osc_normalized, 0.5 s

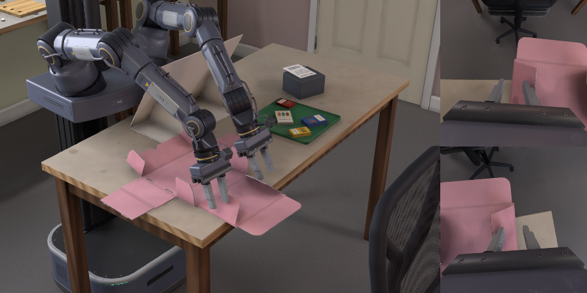R 732 -203 851, 34 -4 -94, -2 -100 4, 40. L 733 1 852, 47 3 -88, 1 -100 -3, 40. Base. Camera 1762 -1329 1897, -58 64 -50, 74 67 0

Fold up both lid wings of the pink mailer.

[0.005, 0.073, -0.154, 0.000, 0.000, 0.000, 0.27, 0.002, -0.080, -0.159, 0.000, 0.000, 0.000, 0.27, 0.000, 0.000, 0.000]
